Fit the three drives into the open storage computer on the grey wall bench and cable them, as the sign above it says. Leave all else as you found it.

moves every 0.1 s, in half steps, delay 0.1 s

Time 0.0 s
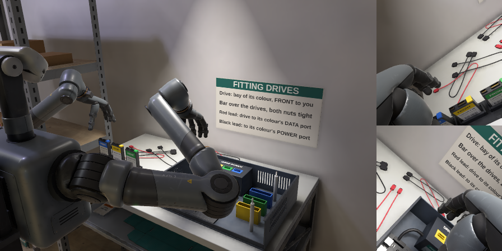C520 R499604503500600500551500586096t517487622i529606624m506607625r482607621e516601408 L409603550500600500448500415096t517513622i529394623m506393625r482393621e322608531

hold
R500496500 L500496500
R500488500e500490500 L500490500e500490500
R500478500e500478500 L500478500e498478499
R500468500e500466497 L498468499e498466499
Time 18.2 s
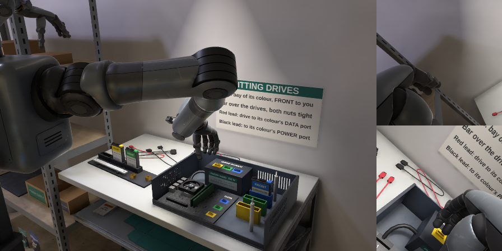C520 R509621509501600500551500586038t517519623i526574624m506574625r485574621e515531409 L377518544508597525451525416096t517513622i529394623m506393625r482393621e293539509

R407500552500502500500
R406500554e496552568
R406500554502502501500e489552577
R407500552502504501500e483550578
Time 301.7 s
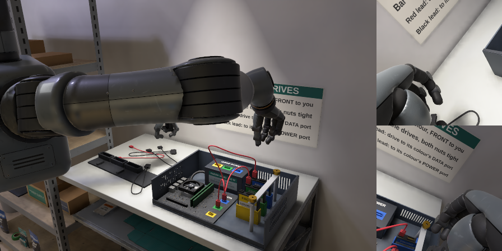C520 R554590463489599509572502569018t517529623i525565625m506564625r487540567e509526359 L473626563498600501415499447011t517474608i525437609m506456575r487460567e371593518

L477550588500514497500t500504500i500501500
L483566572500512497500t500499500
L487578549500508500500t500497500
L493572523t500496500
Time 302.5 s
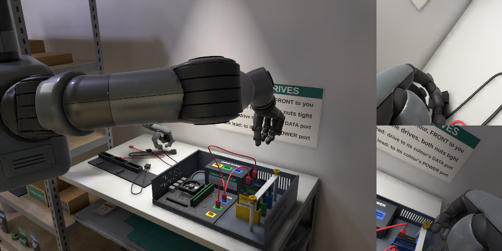C520 R554591463489599509572502569018t517529623i525565625m506564625r487540567e509526359 L468649586500600500410500457000t518466606i525444607m506456574r487460566e376590521

L500500500t499506503r500500501
L500502500500506500500
L500506497500520500500
L501510496500532500500
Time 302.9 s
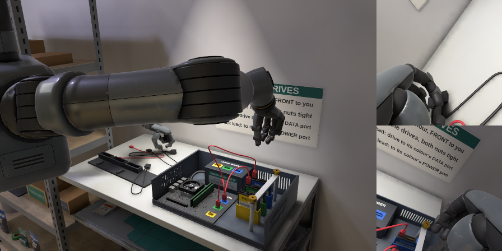C520 R554590463489599509572502569018t517529623i525565625m506564625r487540567e509526359 L468649585500600500409500459004t517468607i525439609m506456575r487460566e376590522

L500512494500538500500
L500512494498538499500
L500514494498538499500
L501512493500538500500
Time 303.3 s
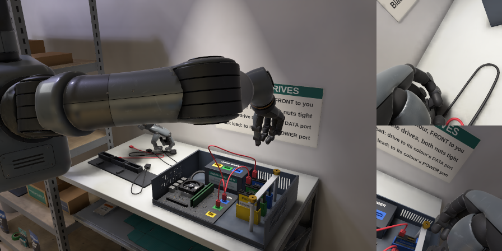C520 R554590463489599509572502569018t517529623i525565625m506564625r487540567e509526359 L468652584500600500401500483005t517469607i525439609m506456575r487460566e379587524

L501512493500540500500
L500514494500538500500
L500518494500536500500
L500524494500528500500
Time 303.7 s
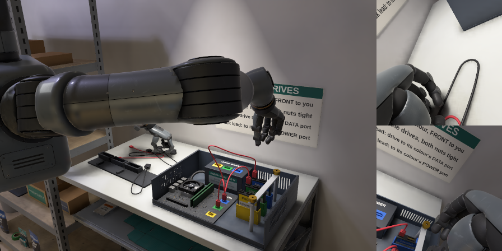C520 R554590463489599509572502569018t517529623i525565625m506564625r487540567e509526359 L468655583500600500401500512005t517469607i525439609m506456575r487460566e386583526

L500526497500514500500
L500522500500506500500
L499512502
hold
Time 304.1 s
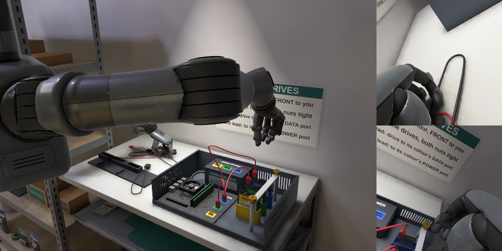C520 R554591463489599509572502569018t517529623i525565625m506564625r487540567e509526359 L468660583500600500403500525005t517469607i525439609m506456575r487460566e395580526

hold
Lt500500501
hold
L500504500
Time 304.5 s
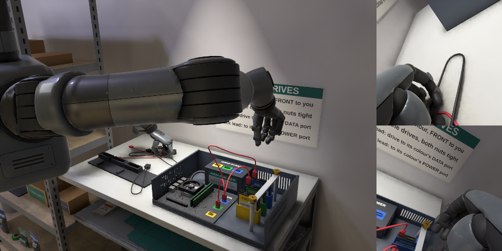C520 R554590463489599509572502569018t517529623i525565625m506564625r487540567e509526359 L468660583500600500403500526005t517468607i525439609m506456575r487460566e395580526

L500508500
hold
hold
Li500500501
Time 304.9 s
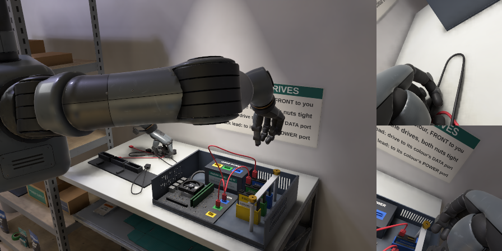C520 R554590463489599509572502569018t517529623i525565625m506564625r487540567e509526359 L468660583500600500403500526004t517468607i525439609m506456575r487460566e396580526

Lt500496501i500504501
hold
Li500505500
L497510500t500497500i500505500
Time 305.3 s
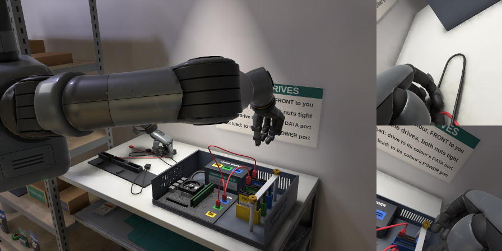C520 R554590463489599509572502569018t517529623i525565625m506564625r487540567e509526359 L468660583500600500403500526000t517465607i525443609m506456575r487460566e396580526

Li500505500
Lt500498500i500504500
Lt500498501i500504500
Lt500497501i500504500
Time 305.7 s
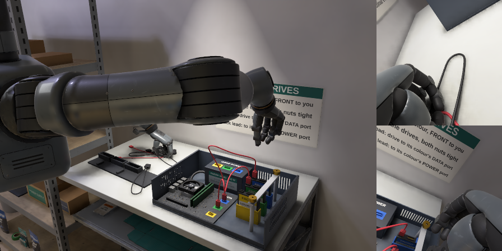C520 R554590463489599509572502569018t517529623i525565625m506564625r487540567e509526359 L468660583501600500403501526000t518463607i524448608m506456575r487460566e396580526

hold
Lt500497500i500504499
Lt500496500
Lt500499499i500501499
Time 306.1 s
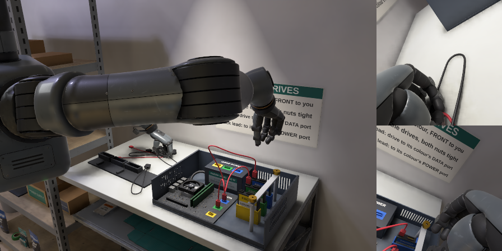C520 R554590463489599509572502569018t517529623i525565625m506564625r487540567e509526359 L468660583501600500403501526000t518462607i524450609m506456575r487460566e396580526

Lt500497499i500504498m500500497r500500498
Lr500500497
Lm500500497
Lm500500497r500500497
L498504499
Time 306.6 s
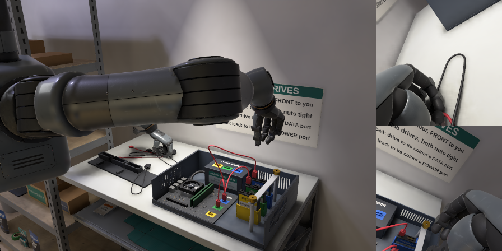C520 R554590463489599509572502569018t517529623i525565625m506564625r487540567e509526359 L468660583501600500403501526000t518462607i524450609m506456572r487460564e396580526

L503496497m500500497r500500497
L511488496m500500497r500500497
L521482494t500496498m500500497
L532478491m500500497r500499498
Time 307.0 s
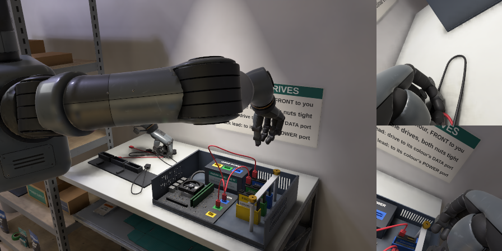C520 R554591463489599509572502569018t517529623i525565625m506564625r487540567e509526359 L469658582500600500403500526000t518462608i524450609m506456568r487460560e395580526

L543478487500498500500i500504497
L554474486r500499499
L560472486500496500500r500499499
L568468482498492499500
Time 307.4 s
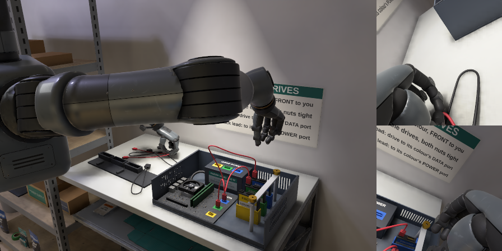C520 R554590463489599509572502569018t517529623i525565625m506564625r487540567e509526359 L477654580500600500403500525000t518462607i524450609m506456566r487459559e399579526

L571468479497488497500
L572464481498486496500
L568462482498482496500
L565458482497480497500
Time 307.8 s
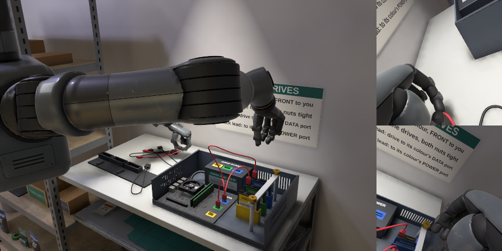C520 R554590463489599509572502569018t517529623i525565625m506564625r487540567e509526359 L495646575502600498401502515000t518462607i524450609m506456566r487458558e408576524

L560456483497478497500
L553456485497478495500
L543462487497478495500
L535468490497482497500
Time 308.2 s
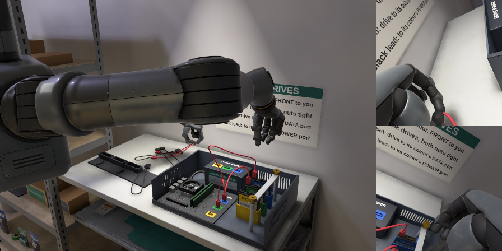C520 R554591463489599509572502569018t517529623i525565625m506564625r487540567e509526359 L506638572505600496400505501000t518462607i524450609m506456566r487458558e411576523

L528474492497486497500
L521480494498490499500
L514486496498492499500
L507492498
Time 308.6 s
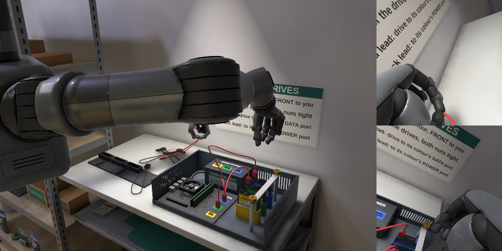C520 R554590463489599509572502569018t517529623i525565625m506564625r487540567e509526359 L512632570507600495401506490000t518462607i524450609m506456566r487458558e412575522

hold
L500500500
hold
hold
L496496502
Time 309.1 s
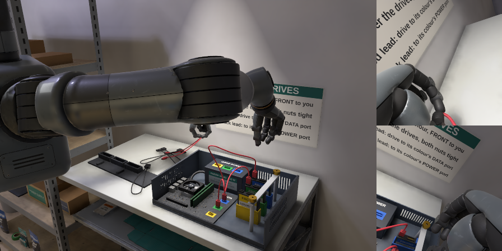C520 R554590463489599509572502569018t517529623i525565625m506564625r487540567e509526359 L513631570507600494401507488000t518462607i524450609m506456566r487458558e413575522

L489490504500498500500e482500511
L482482508500496500500
L477474512500496500500
L467468514498496499500
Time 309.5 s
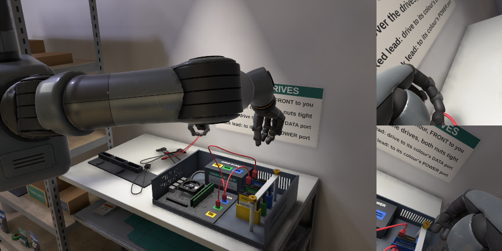C520 R554590463489599509572502569018t517529623i525565625m506564625r487540567e509526359 L511628571508600495401507486000t518462607i524450609m506456566r487458558e409576523

L460460519498494499500
L450456521498492499500
L444452523498490499500
L437452524497488497500
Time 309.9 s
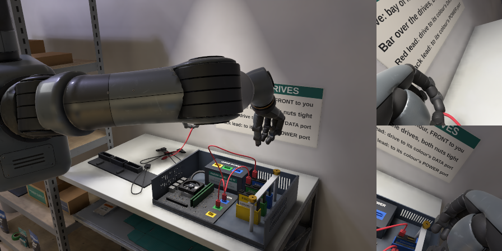C520 R554591463489599509572502569018t517529623i525565625m506564625r487540567e509526359 L501620575509599494402508481000t518462607i524450609m506456566r487458558e400577527

L434454525497488497500
L431462522496486499500
L429468521496486499500
L428474519497486497500
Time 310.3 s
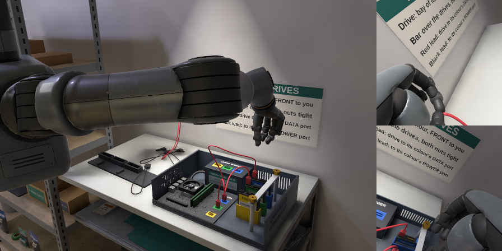C520 R554590463489599509572502569018t517529623i525565625m506564625r487540567e509526359 L487611580511599493405509471000t518462607i524450609m506456566r487458558e386578530

L426482518497486497500
L427492517496484499500
L429498515496484499500
L429506512498484499500
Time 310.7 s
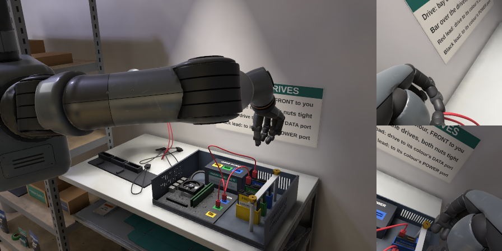C520 R554590463489599509572502569018t517529623i525565625m506564625r487540567e509526359 L472607584514599492409510460000t518462607i524450609m506456566r487458558e372579530

L430514511498484499500
L433520511497486497500
L436524510497486497500
L444524510497486497500
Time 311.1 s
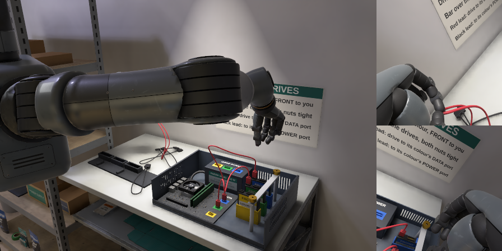C520 R554590463489599509572502569018t517529623i525565625m506564625r487540567e509526359 L457610587517598492414511450000t518462607i524450609m506456566r487458558e359581526

L451524508497488500500
L462520504497492500500
L470518504498494499500
L478514504500494500500
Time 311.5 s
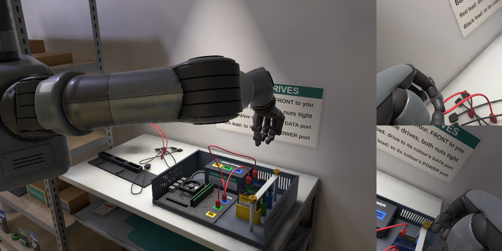C520 R554590463489599509572502569018t517529623i525565625m506564625r487540567e509526359 L447615588518598492419510443000t518462607i524450609m506456566r487458558e351583522

L485510503500496500500
L492504501
hold
hold
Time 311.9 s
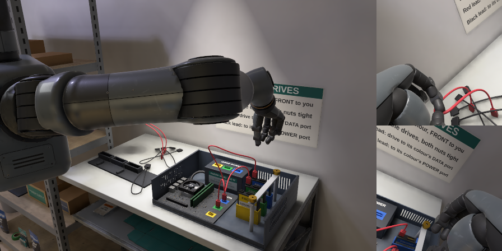C520 R554590463489599509572502569018t517529623i525565625m506564625r487540567e509526359 L444617589519598492420511441000t518462607i524450609m506456566r487458558e349584520

hold
hold
hold
L493500499500498500500
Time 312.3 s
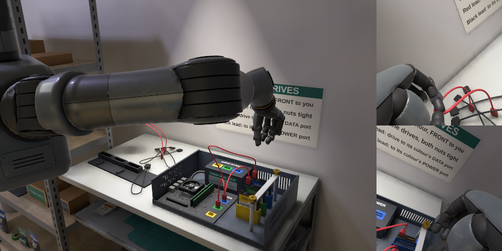C520 R554590463489599509572502569018t517529623i525565625m506564625r487540567e509526359 L444617589519598492420511441000t518462607i524450609m506456566r487458558e349584520

L489502498498496499500
L483504496498492499500
L478506494498490499500
L471508494498488499500
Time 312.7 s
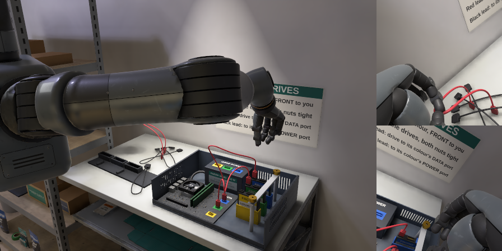C520 R554590463489599509572502569018t517529623i525565625m506564625r487540567e509526359 L441617588520598492423511437000t518462607i524450609m506456566r487458558e347585519

L468508491497488497500
L471504491497486497500
L478496492497484497500
L488488492497484497500
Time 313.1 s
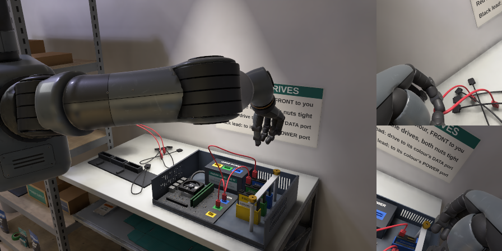C520 R554590463489599509572502569018t517529623i525565625m506564625r487540567e509526359 L435618587522597493430511430000t518462607i524450609m506456566r487458558e342586514

L501480493498486499500
L517470493497486500500
L529462494496488499500
L542454491497488497500
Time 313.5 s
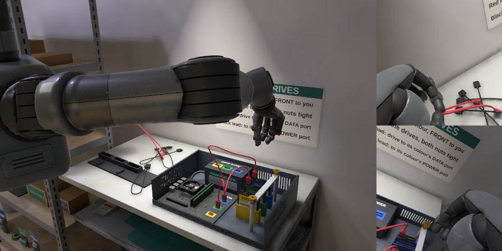C520 R554590463489599509572502569018t517529623i525565625m506564625r487540567e509526359 L437613585524597493438510422000t518462607i524450609m506456566r487458558e342588512

L553448488498490499500
L558448484498490499500
L556450485498490499500
L548458484498490499500
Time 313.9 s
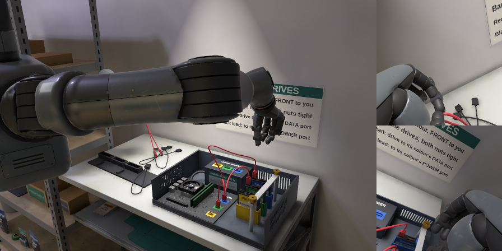C520 R554590463489599509572502569018t517529623i525565625m506564625r487540567e509526359 L448603582526596494444509417000t518462607i524450609m506456566r487458558e349588517

L541464483498492499500
L534470485498494499500
L527478487
L518486489500496500500
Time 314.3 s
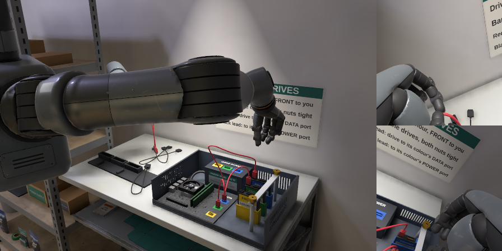C520 R554590463489599509572502569018t517529623i525565625m506564625r487540567e509526359 L456595579527596494449509414000t518462607i524450609m506456566r487458558e357587521

L511490494
L505494497
hold
hold
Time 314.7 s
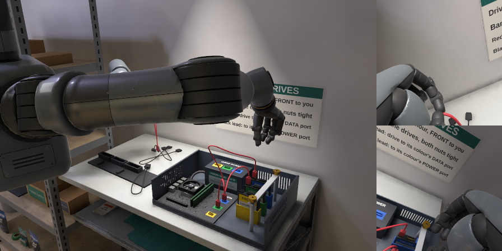C520 R554590463489599509572502569018t517529623i525565625m506564625r487540567e509526359 L459594578527596495451509414000t518462607i524450609m506456566r487458558e359587522

hold
hold
hold
hold
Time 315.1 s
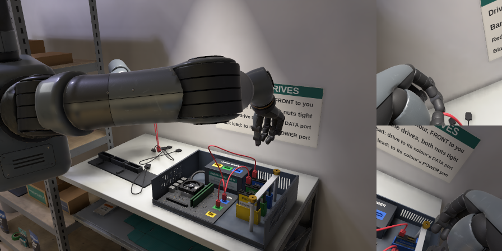C520 R554590463489599509572502569018t517529623i525565625m506564625r487540567e509526359 L459594578527596495450509414000t518462607i524450609m506456566r487458558e359587522

hold
hold
L498504499
L497526492498496499500
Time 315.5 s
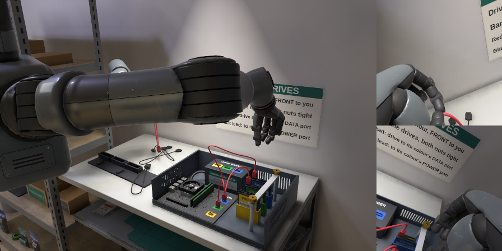C520 R554590463489599509572502569018t517529623i525565625m506564625r487540567e509526359 L459594578527596495450509414000t518462607i524450609m506456566r487458558e359587522

L493548483497492497500
L485556474498490499500
L479552463500490497500e466524463
L470542453498492499500
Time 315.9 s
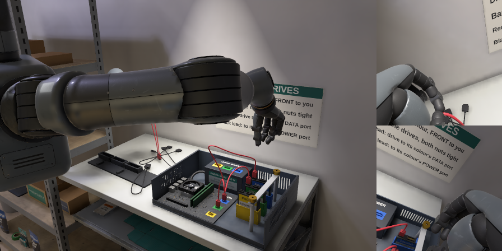C520 R554591463489599509572502569018t517529623i525565625m506564625r487540567e509526359 L456603574528596495455508411000t518462607i524450609m506456566r487458558e357591517

L463534445498494499500
L460534442500496500500
L463538445500496500500
L466544447
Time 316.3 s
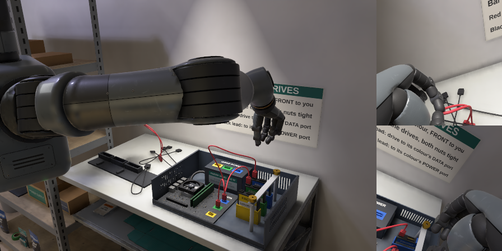C520 R554590463489599509572502569018t517529623i525565625m506564625r487540567e509526359 L448611562529596496460509409000t518462607i524450609m506456566r487458558e347595507

L468550451
L470554455
L473556458
L476548463
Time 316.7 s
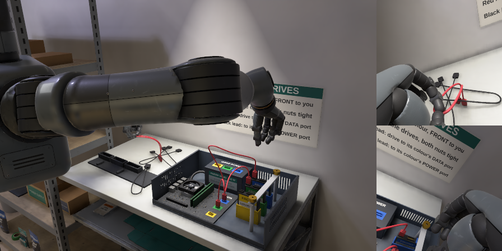C520 R554590463489599509572502569018t517529623i525565625m506564625r487540567e509526359 L442622552530595496460509409000t518462607i524450609m506456566r487458558e338598495

L481538470
L489520485
hold
L500502500
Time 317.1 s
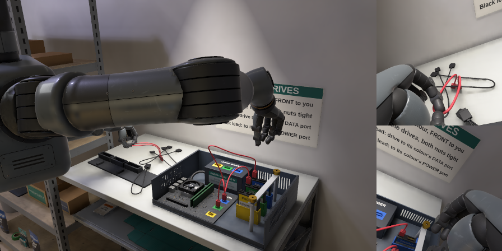C520 R554590463489599509572502569018t517529623i525565625m506564625r487540567e509526359 L438628547530595496460509409000t518462607i524450609m506456566r487458558e334598487

hold
hold
hold
hold
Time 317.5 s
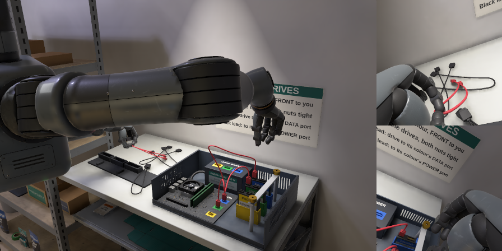C520 R554590463489599509572502569018t517529623i525565625m506564625r487540567e509526359 L438629547530595496460508409000t518462607i524450609m506456566r487458558e334598487

hold
hold
hold
hold
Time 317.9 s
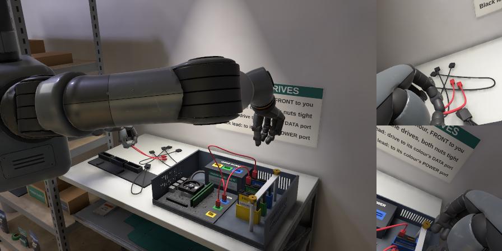C520 R554590463489599509572502569018t517529623i525565625m506564625r487540567e509526359 L438629547529595496460508409000t518462607i524450609m506456566r487458558e334598487

Rt500496500i500503500m500504500 L503494505
L506488511
Rt500497500i500503500 L511480515
L516474519500498500500
